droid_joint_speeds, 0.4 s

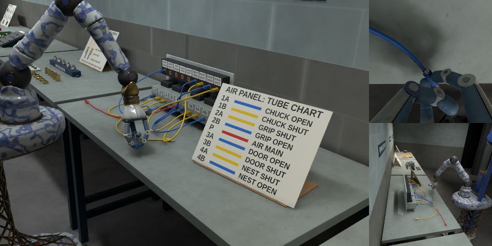R joints 30 34 -8 115 -38 26 97, 377 -342 41, -7 -37 -93, -16 -91 38, 18, tips 0 28 102, 5 7 142, -14 -2 143. Torso joints 563. Base. Camera -236 -1452 609, 56 75 -36, 81 -59 2

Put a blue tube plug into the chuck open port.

[0.19, -0.60, 0.51, 0.32, 0.13, 0.05, -1.02, 0.98, 0.000, 0.000, 0.000, 0.000, 0.000, 0.000, 0.000, 0.000, 0.000, 0.000, 0.000, 0.000, 0.000]
